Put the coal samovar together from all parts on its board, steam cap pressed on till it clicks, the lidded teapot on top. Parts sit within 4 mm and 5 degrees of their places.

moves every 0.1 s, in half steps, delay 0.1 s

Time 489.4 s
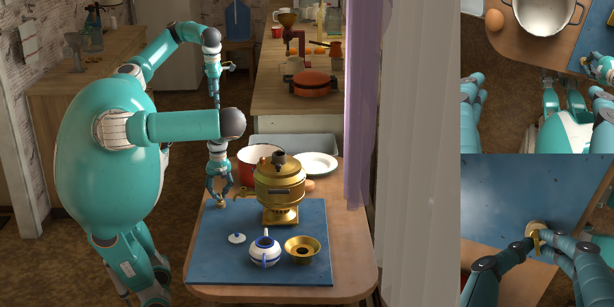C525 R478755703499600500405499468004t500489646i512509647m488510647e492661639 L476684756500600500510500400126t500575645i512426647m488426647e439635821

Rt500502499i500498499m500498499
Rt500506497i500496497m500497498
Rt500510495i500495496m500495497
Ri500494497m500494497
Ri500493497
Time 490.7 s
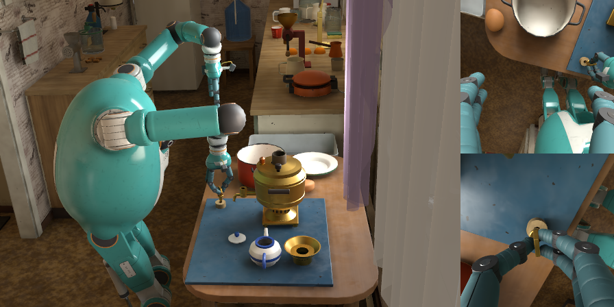C525 R479747702499600500406499466002t500490645i512508646m488509646e492657637 L476684756500600500510500400126t500575645i512426647m488426647e439635821

R524440454500470503500
R526436447500466503500
R529436444498464504500
R533438449498462504500
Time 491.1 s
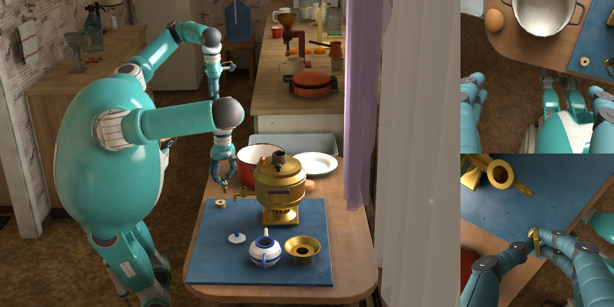C525 R483734692498600499416498446002t500490645i512508646m488509646e490648626 L476684756500600500510500400126t500575645i512426647m488426647e439635821

R538444452497462503500
R545456460497464503500
R551466468497466503500
R547482479498474501500
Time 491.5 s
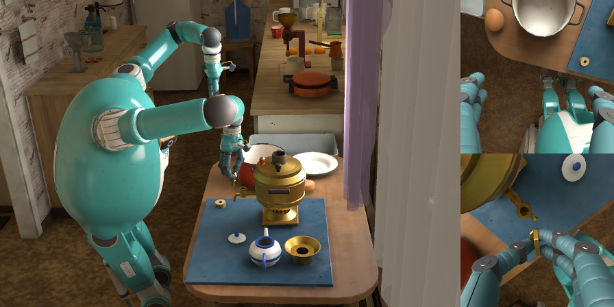C525 R492723682496600496434494425002t500490645i512508646m488509646e486642615 L476684756500600500510500400126t500575645i512426647m488426647e439635821

R536494490500482500500
R520500496498490501500e501496504
hold
R501500502499500498500
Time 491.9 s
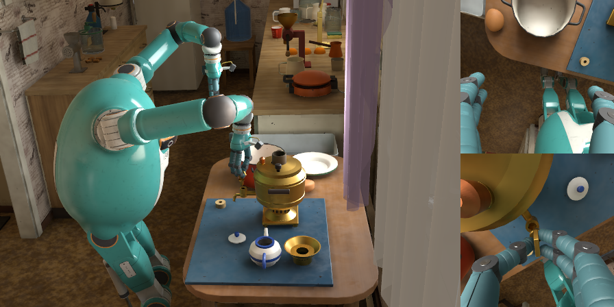C525 R498721680495600495443493418002t500490645i512508646m488509646e485642613 L476684756500600500510500400126t500575645i512426647m488426647e439635821

hold
hold
R503508500502502499500
R505516503503502500500
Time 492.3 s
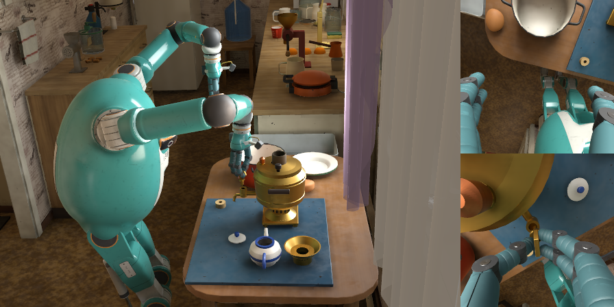C525 R499721680496600495442493419002t500490645i512508646m488509646e485641614 L476684756500600500510500400126t500575645i512426647m488426647e439635821

R504520502
R504520502
R501520502
R498520501
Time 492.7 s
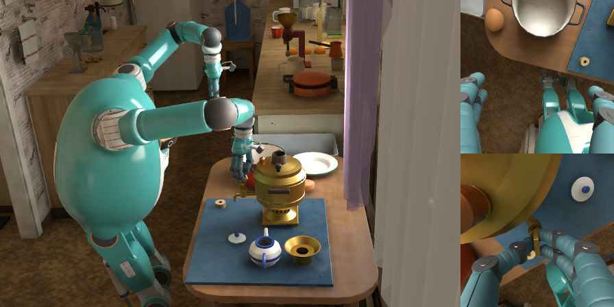C525 R500726681496600496442494419002t500490645i512508646m488509646e486643614 L476684756500600500510500400126t500575645i512426647m488426647e439635821

R500520500
R500516500
R500508500
hold
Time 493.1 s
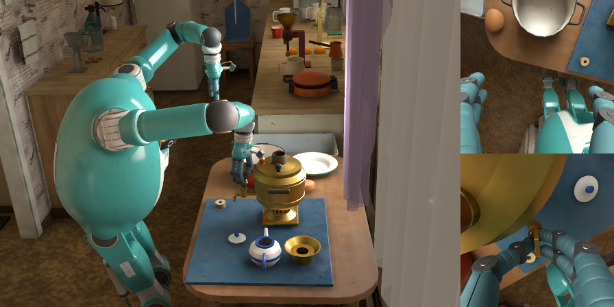C525 R500729681496600496442494419002t500490645i512508646m488509646e487646615 L476684756500600500510500400126t500575645i512426647m488426647e439635821

R500502500
hold
R500502500502504499500
R500502500502512493500
R499502498501522489500
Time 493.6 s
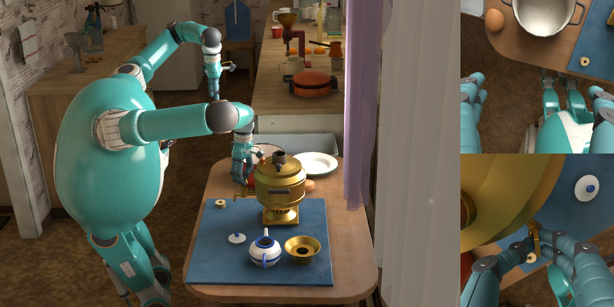C525 R500729681497600497440495420002t500490645i512508646m488509646e487646615 L476684756500600500510500400126t500575645i512426647m488426647e439635821

R496502498503530485500
R496502498503536482500
R497502500502540480500
R497502500502540480500
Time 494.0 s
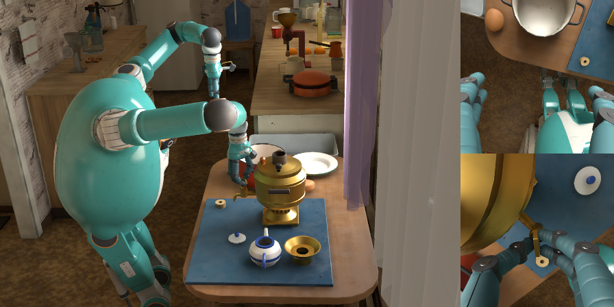C525 R499729681508600498423505436002t500490645i512508646m488509646e486644613 L476684756500600500510500400126t500575645i512426647m488426647e439635821

R496502501505540481500
R497502500506540482500e500492506
R497502500507540484500
R497504500509540482500
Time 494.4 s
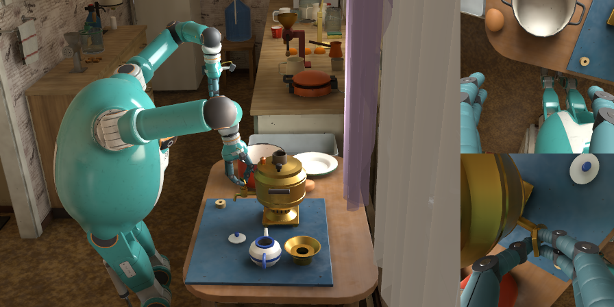C525 R499729681521598497410518461002t500490645i512508646m488509646e485643614 L476684756500600500510500400126t500575645i512426647m488426647e439635821

R497504500510538484500
R499502498511538488500
R500502500512538490500t500509496i500495498
R500504500511538488500e504506505
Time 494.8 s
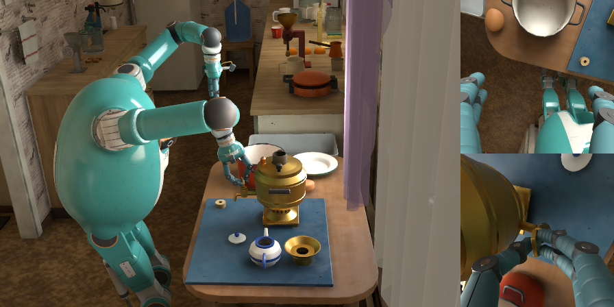C525 R499729681531595498405530490002t500489646i512508646m488509646e486644614 L476684756500600500510500400126t500575645i512426647m488426647e439635821

R497502500509532489500
R497502500506524492500
R500502500505514496500
hold
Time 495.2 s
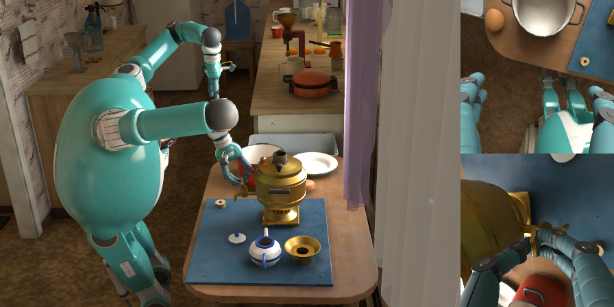C525 R499729681537593497408537511002t500489646i512507646m488509646e486645615 L476684756500600500510500400126t500575645i512426647m488426647e439635821

hold
Rt500507497i500496499m500496499
R502500499t500502499i500499500m500499500
Rt500499500i500501500m500501500
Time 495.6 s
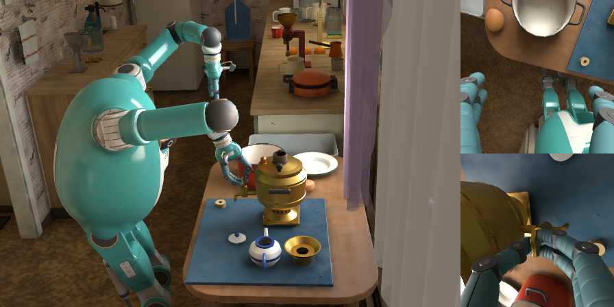C525 R499729681537593497408537513003t500489646i512508646m488509646e486645615 L476684756500600500510500400126t500575645i512426647m488426647e439635821

Rt500498500i500502500m500502500
Rt500497500i500503500m500504500
R500500500t500496500i500504500m500505500
Ri500506500
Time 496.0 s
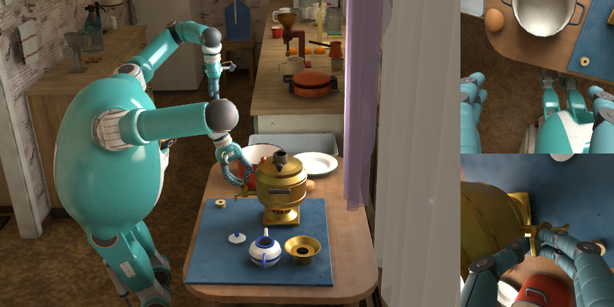C525 R499729681537593497408537513009t500486646i512510646m488512646e486645615 L476684756500600500510500400126t500575645i512426647m488426647e439635821

hold
Rm500502500
R500496500t500500499
R503482500
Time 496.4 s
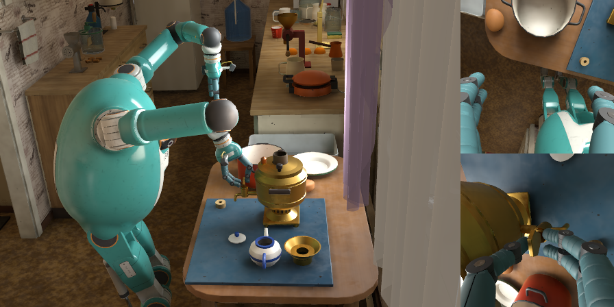C525 R499729681537593497408537513016t500483646i512515646m488515646e486645615 L476684756500600500510500400126t500575645i512426647m488426647e439635821

R504464499t500496499i500504500m500504500
R497442500500500503500t500491500i500510500m500509500
R486432499500502506500e482452491
R472460485500506513500
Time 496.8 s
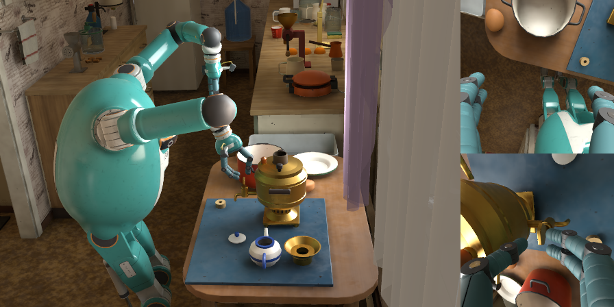C525 R498720681536593497407536513027t500477645i512521646m488521646e485641613 L476684756500600500510500400126t500575645i512426647m488426647e439635821

R462502464501510520500
R472540445502510522500
R489560437504510520500
R498572432503510519500
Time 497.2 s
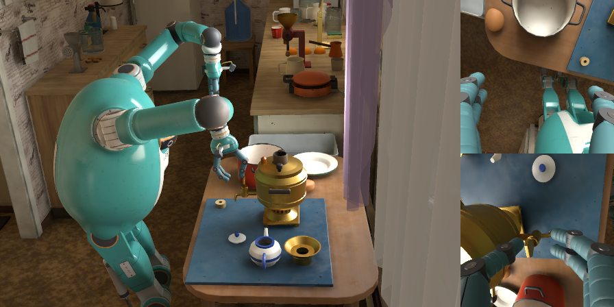C525 R492722672523597497405523519034t500474645i512525646m488524646e481639606 L476684756500600500510500400126t500575645i512426647m488426647e439635821

R502572433501508517500e479536447
R503572435503508516500e477532451
R503572435503508516500e476534455
R504570436503506516500e477534460
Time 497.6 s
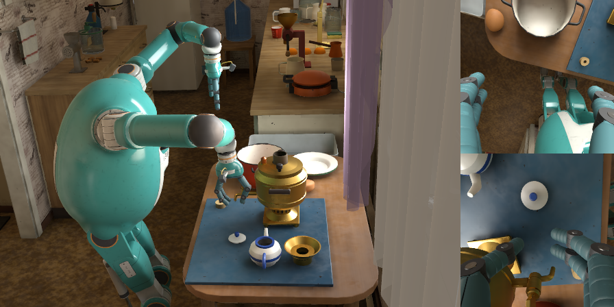C525 R492738658510600498404510526034t500474645i512525646m488525646e477647594 L476684756500600500510500400126t500575645i512426647m488426647e439635821

R504562442503506513500e480528467
R501552455502506509500
R502534472502504506500
R503516485
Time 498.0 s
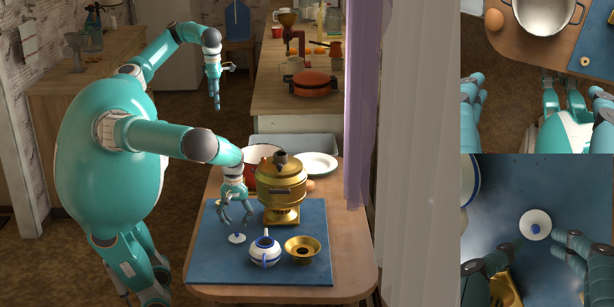C525 R493750647501600500405501530034t500474645i512525646m488525646e472654586 L476684756500600500510500400126t500575645i512426647m488426647e439635821

hold
hold
hold
R501516502t500505500i500496500m500496500
R504532502
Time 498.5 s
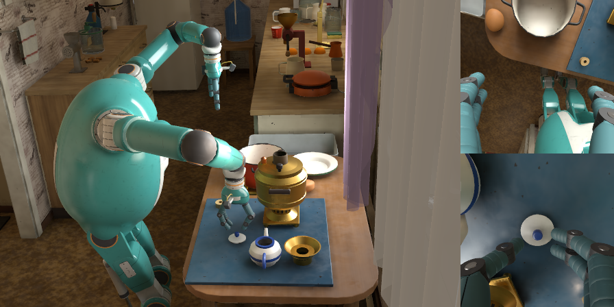C525 R493752646500600500405500530034t500474645i512525646m488525646e472655585 L476684756500600500510500400126t500575645i512426647m488426647e439635821

R504538502i500496500
R503532500i500499500m500499500
R500518500t500506498i500496499m500496499
R500506500t500502499i500499500m500499500
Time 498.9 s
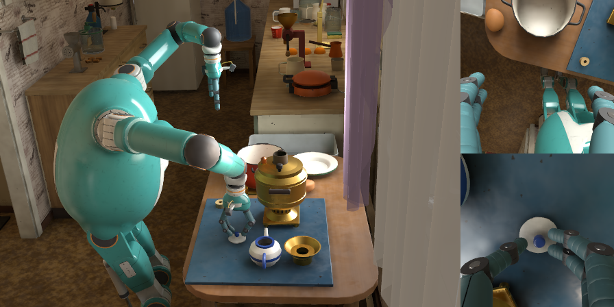C525 R494759646500600500405500530026t500479645i512521646m488521646e473659587 L476684756500600500510500400126t500575645i512426647m488426647e439635821

Rt500506498i500496499m500496499
Rt500499501i500500501m500501501
Rt500503500i500497500m500498500
Rt500502502i500497501m500497501
Rt500503501i500496500
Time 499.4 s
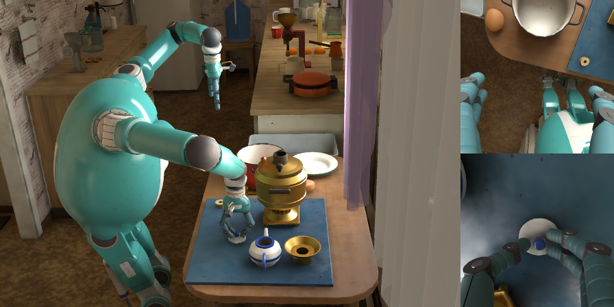C525 R494760646500600500405500530019t500483645i512519646m488519646e474660587 L476684756500600500510500400126t500575645i512426647m488426647e439635821

Rt500503500i500496500m500496500
Rt500505500i500495500m500495500
Rt500505500i500495500m500495500
Rt500504500i500495500m500496500
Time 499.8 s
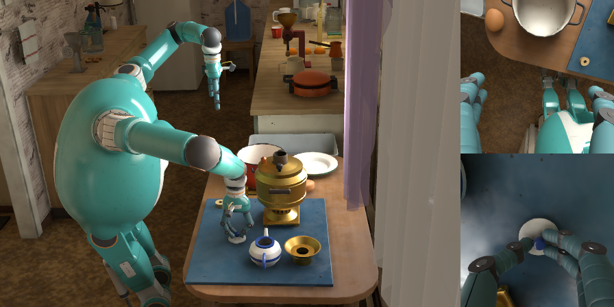C525 R494760646500600500405500530010t500487645i512514646m488514646e474660587 L476684756500600500510500400126t500575645i512426647m488426647e439635821

Rt500499500i500495500m500501500
Rt500505498i500497499m500497499
Rt500510495i500494497m500493497
Rt500515493i500491495m500490496
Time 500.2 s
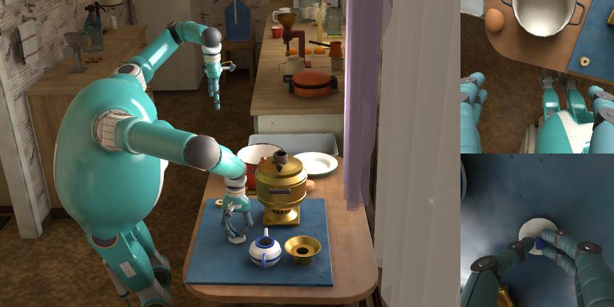C525 R493759646500600500405500530007t500488646i512512647m488512647e474660587 L476684756500600500510500400126t500575645i512426647m488426647e439635821

Ri500491496
hold
Rt500512495i500492497
hold
hold
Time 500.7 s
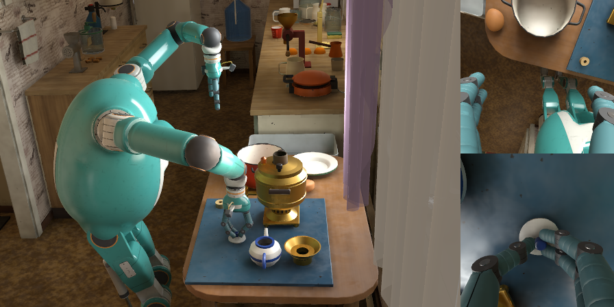C525 R494759646500600500405500530005t500490645i512511646m488512646e474660587 L476684756500600500510500400126t500575645i512426647m488426647e439635821

R500484500
R500468500500502500500
R503448500500506500500e491466495
R503436497498508501500
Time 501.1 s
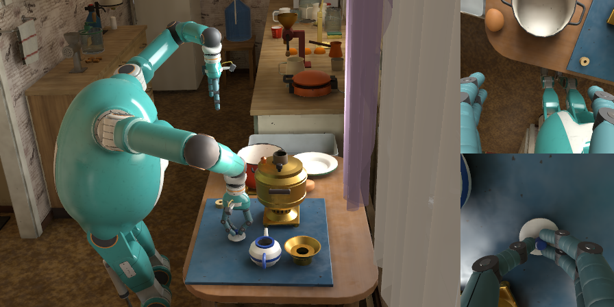C525 R494756646500600500405500531004t500490645i512511646m488512646e473658586 L476684756500600500510500400126t500575645i512426647m488426647e439635821

R516430482498514501500
R529436460500518503500
R544450440501520502500
R552464428501518502500
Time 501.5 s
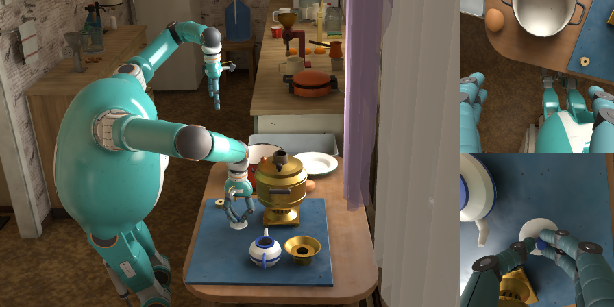C525 R496742642499600500408499540004t500490645i512511646m488512646e468649582 L476684756500600500510500400126t500575645i512426647m488426647e439635821

R554478424501518502500
R554484424501518502500
R551492426498518501500e487496490
R547498432498516501500e495498497
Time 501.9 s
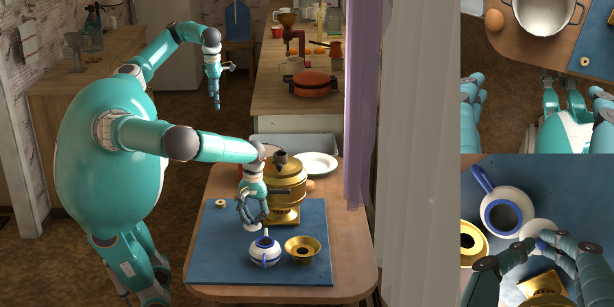C525 R507736626497600502415497552004t500490645i512511646m488512646e461647577 L476684756500600500510500400126t500575645i512426647m488426647e439635821

R534510453500512500500
R518520475500510500500
R506516492
hold
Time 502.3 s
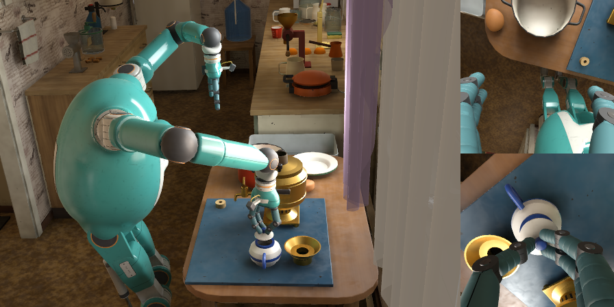C525 R515738616497600502420496560004t500490645i512511646m488512646e461648576 L476684756500600500510500400126t500575645i512426647m488426647e439635821

hold
hold
R498508501
R500518503503500500500
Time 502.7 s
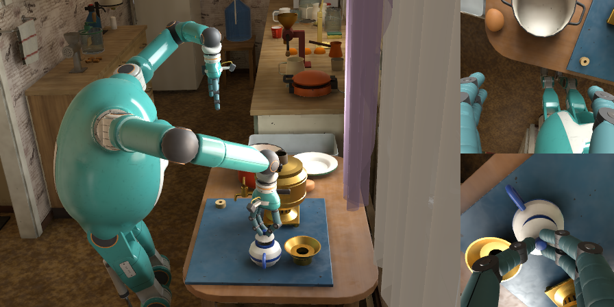C525 R515739615497600502421496561004t500490645i512511646m488512646e461648576 L476684756500600500510500400126t500575645i512426647m488426647e439635821

R500522503
R500518500
R500510500
R500504500
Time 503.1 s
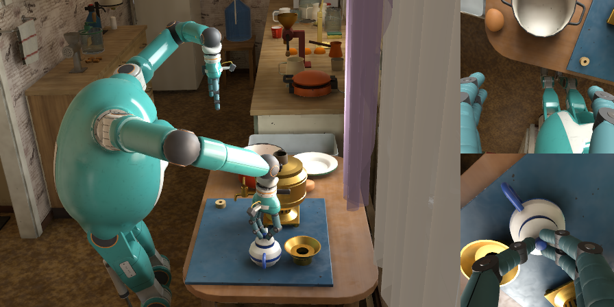C525 R515743616497600503421495561004t500490645i512511646m488512646e462650577 L476684756500600500510500400126t500575645i512426647m488426647e439635821

hold
hold
R499498498t500506497i500496498m500495498
Rt500501500i500499500m500499500
R500498500t500498500i500501500m500501500
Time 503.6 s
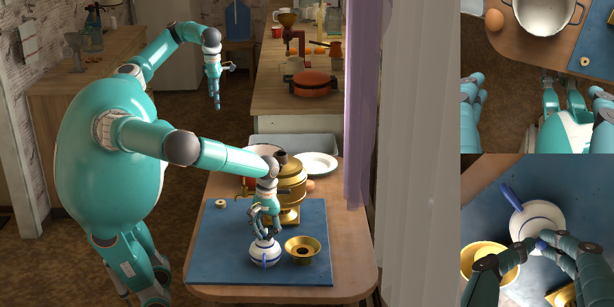C525 R515743616497600503421495561005t500490645i512511646m488512646e462650577 L476684756500600500510500400126t500575645i512426647m488426647e439635821

Rt500497500i500503500m500503500
Rt500496500i500504500m500504500
Rt500492500i500507500m500507500
Ri500506500
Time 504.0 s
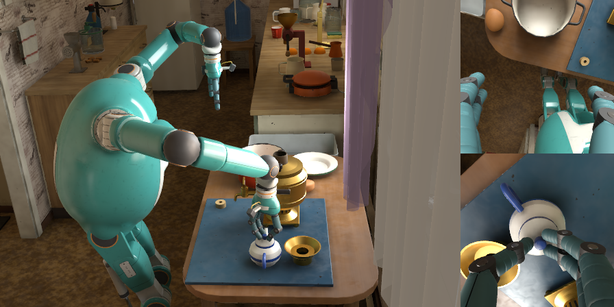C525 R515743616497600503421495561013t500486645i512515646m488516647e462650577 L476684756500600500510500400126t500575645i512426647m488426647e439635821

Ri500503500m500502500
R500498500
R500486500
R500472500t500496500i500504500m500504500
